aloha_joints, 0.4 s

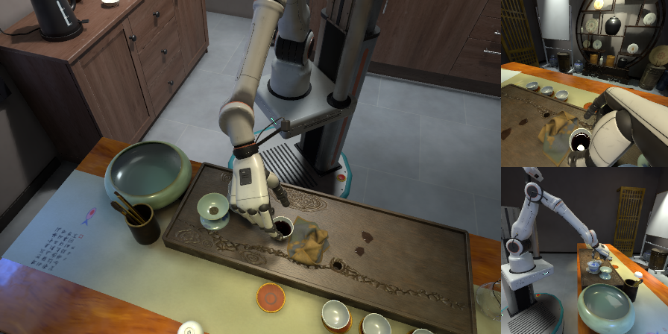R joints -41 19 113 63 37 -68, 398 515 835, -40 33 -86, 64 77 -1, 54, tips 21 15 177, 21 118 178, 9 62 106, -14 57 94, -30 55 84. Torso joints 385. Camera 686 895 1623, -29 -56 -78, -89 45 1
[-0.710, 0.337, 1.970, 1.103, 0.646, -1.179, 0.39, 0.021, 0.015, 0.177, 0.021, 0.118, 0.178, 0.009, 0.062, 0.106, -0.014, 0.057, 0.094, -0.030, 0.055, 0.084, 0.385]

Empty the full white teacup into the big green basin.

[-0.708, 0.347, 1.976, 1.142, 0.638, -1.216, 0.39, 0.021, 0.014, 0.177, 0.021, 0.118, 0.178, 0.009, 0.062, 0.106, -0.014, 0.057, 0.093, -0.030, 0.055, 0.084, 0.385]
